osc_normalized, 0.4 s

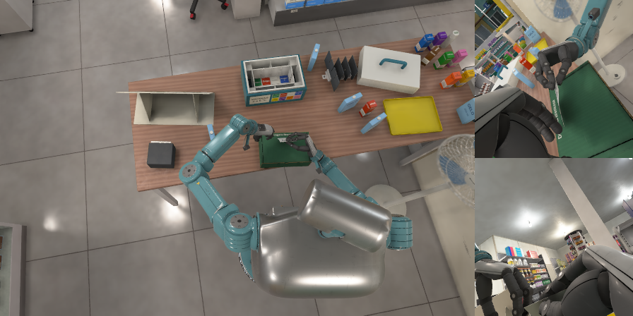R 473 8 954, 15 99 -7, 83 -9 55, 0, tips 15 40 123, 21 50 126, 3 52 125. L 487 126 951, 0 0 -100, -28 96 0, 32, tips 15 -23 125, 21 -70 125, 4 -70 126. Base. Camera -19 250 2278, 30 0 -96, 0 -100 0

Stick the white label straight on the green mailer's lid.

[-0.077, -0.004, -0.089, 0.003, 0.191, -0.001, 1.00, 0.000, 0.000, 0.000, 0.000, 0.000, 0.000, 0.000, 0.000, 0.000, 0.000, 0.000, 0.000, 0.000, 0.000, 0.000, 0.33, 0.000, 0.000, 0.000, 0.000, 0.000, 0.000, 0.000, 0.000, 0.000, 0.000, 0.000, 0.000]
